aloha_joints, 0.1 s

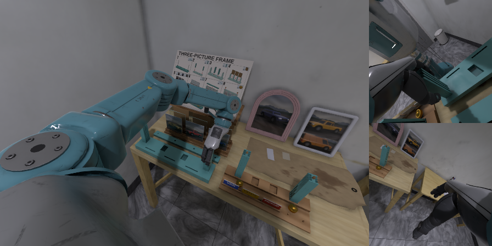R joints 63 90 -46 139 69 -73 53, 396 -334 283, 0 0 -100, 100 0 0, 96, tips 15 -12 123, 21 106 124, 4 106 125. L joints 91 40 -109 66 123 -95 -136, 445 303 110, -3 -1 -100, 92 39 -3, 47, tips 12 -16 123, 24 -78 125, 5 -78 124. Torso joints 318. Base. Head 51 39. Camera 119 66 605, 49 60 -63, 77 -64 0
[1.592, 0.705, -1.902, 1.154, 2.150, -1.664, -2.373, 0.49, 0.012, -0.016, 0.123, 0.024, -0.078, 0.125, 0.005, -0.078, 0.124, 1.099, 1.566, -0.806, 2.430, 1.200, -1.275, 0.918, 1.00, 0.015, -0.012, 0.123, 0.021, 0.106, 0.124, 0.004, 0.106, 0.125, 0.318, 0.000, 0.000, 0.000, 0.883, 0.688]

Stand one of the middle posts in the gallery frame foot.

[1.593, 0.706, -1.902, 1.154, 2.150, -1.664, -2.373, 0.45, 0.012, -0.018, 0.124, 0.022, -0.076, 0.125, 0.004, -0.076, 0.125, 1.099, 1.566, -0.806, 2.430, 1.200, -1.275, 0.918, 1.00, 0.015, -0.012, 0.123, 0.021, 0.106, 0.124, 0.004, 0.106, 0.125, 0.318, 0.000, 0.000, 0.000, 0.882, 0.688]
